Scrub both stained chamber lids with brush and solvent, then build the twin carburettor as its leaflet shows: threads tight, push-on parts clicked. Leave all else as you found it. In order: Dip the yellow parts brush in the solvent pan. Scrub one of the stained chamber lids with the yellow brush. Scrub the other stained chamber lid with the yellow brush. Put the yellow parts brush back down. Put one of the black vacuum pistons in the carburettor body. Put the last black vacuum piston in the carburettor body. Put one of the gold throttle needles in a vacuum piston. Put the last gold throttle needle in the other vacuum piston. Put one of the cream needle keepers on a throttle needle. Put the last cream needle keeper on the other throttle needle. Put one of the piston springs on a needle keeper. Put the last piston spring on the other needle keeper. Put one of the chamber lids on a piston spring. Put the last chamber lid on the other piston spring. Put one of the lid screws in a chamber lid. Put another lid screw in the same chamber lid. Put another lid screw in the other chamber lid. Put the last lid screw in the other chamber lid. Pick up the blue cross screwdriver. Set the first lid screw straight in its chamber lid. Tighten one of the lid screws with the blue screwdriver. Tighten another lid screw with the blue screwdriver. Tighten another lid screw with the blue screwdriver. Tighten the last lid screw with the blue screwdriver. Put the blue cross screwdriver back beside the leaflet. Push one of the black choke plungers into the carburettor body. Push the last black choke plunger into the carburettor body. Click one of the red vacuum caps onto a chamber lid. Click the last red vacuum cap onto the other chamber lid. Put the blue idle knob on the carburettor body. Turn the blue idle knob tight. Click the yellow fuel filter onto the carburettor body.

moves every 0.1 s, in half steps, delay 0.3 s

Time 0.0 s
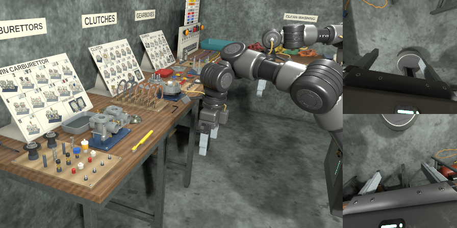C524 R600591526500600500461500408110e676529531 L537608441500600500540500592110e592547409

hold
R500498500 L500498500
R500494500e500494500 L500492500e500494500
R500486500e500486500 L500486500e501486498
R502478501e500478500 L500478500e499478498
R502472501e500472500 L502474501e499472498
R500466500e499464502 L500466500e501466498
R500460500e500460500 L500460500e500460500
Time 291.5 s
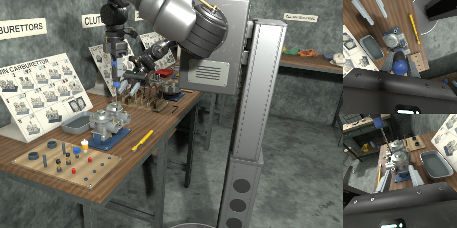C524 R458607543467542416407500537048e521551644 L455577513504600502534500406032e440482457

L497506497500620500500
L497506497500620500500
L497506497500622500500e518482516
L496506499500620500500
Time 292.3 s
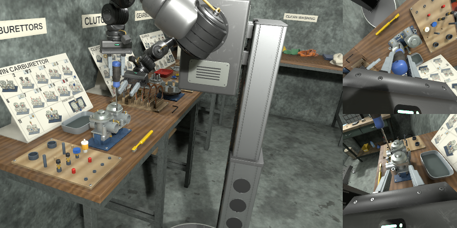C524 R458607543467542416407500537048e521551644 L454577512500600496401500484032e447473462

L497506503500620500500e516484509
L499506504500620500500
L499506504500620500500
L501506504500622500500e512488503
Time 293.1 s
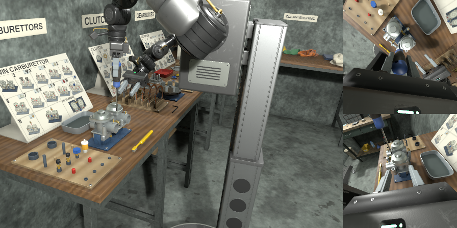C524 R458607543467542416407500537048e521551644 L453577513495600500503500600032e453466465

hold
L500506500
L500504500501496498500
L500498500501486498500e504496501
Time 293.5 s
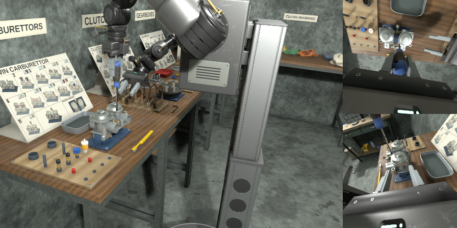C524 R458607543467542416407500537048e521551644 L453577513496600502545500589032e454465465

L500490500501468498500
L501488498500432500500
L499494496500402500500
L500500494500386500500
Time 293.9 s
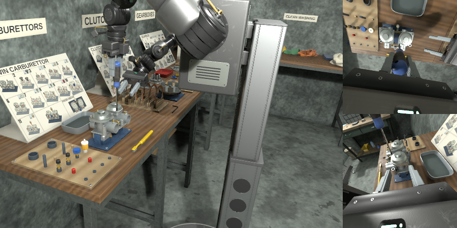C524 R457607543467542416407500537048e521551644 L453577513496600502539500592032e454465464

L500500494500384500500e490512499
L501500496500384500500
L503500497500382500500
L503500497500382500500
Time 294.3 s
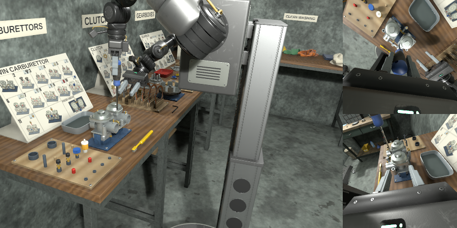C524 R458607543467542416407500537048e521551644 L453576512496600499469500595032e452467464

L505500497500384500500e487514494
L505498497500384500500
L505500497500382500500
L504500499500382500500
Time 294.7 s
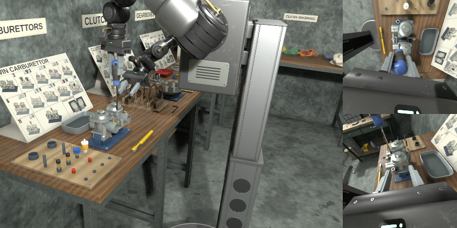C524 R458607543467542416407500537048e521551644 L453576512498600496408500539032e449470463

L504500501500384500500e484518491
L503500503500384500500
L505500504500384500500
L505500504500382500500e485520487
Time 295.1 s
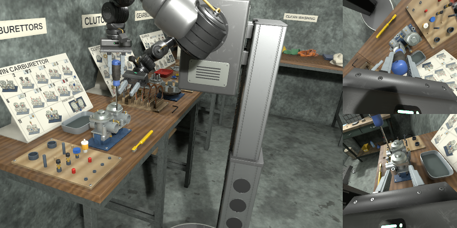C524 R458607543467542416407500537048e521551644 L454576512502600496410500456032e445475460

L501500502500384500500
L499498504500384500500
L501498504500382500500e486516490
L501500504500384500500
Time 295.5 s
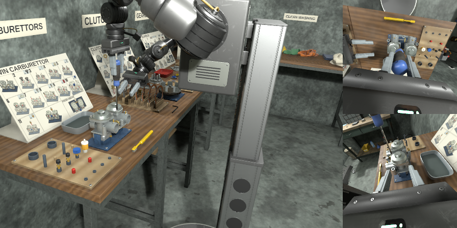C524 R458607543467542416407500537048e521551644 L455576512504600499474500403032e442479458

L499500504500382500500
L498500501501382498500e492514493
L498500501501390498500
L499504502500430500500
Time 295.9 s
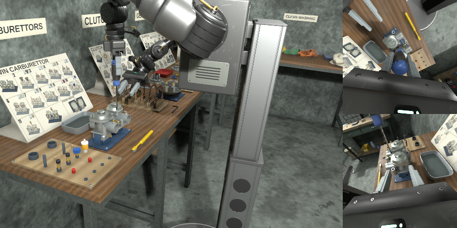C524 R457607543467542416407500537048e521551644 L455576513503600503556500417032e439483456

L500508500500480500500
L502506499500544500500
L503504497500592500500
L505504497500616500500e510484507
